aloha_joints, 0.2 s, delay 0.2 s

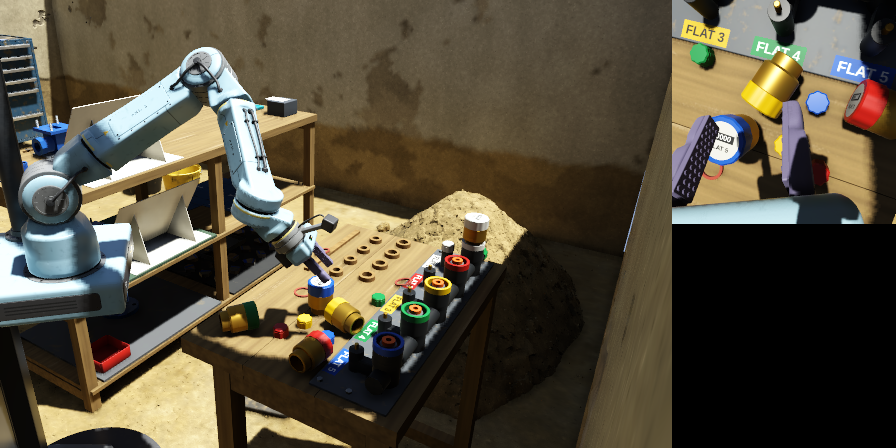R joints -8 54 -59 114 -49 -55 -87, 579 -284 139, 63 -21 -75, -34 -94 -2, 53. Torso joints 583. Base. Camera 341 -1201 674, 25 88 -41, 97 -26 3
[-0.147, 0.934, -1.024, 1.983, -0.859, -0.962, -1.516, 0.73, 0.583, 0.000, 0.000, 0.000]

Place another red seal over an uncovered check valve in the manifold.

[-0.361, 0.927, -1.019, 2.279, -0.437, -1.100, -1.807, 0.73, 0.583, 0.000, 0.000, 0.000]
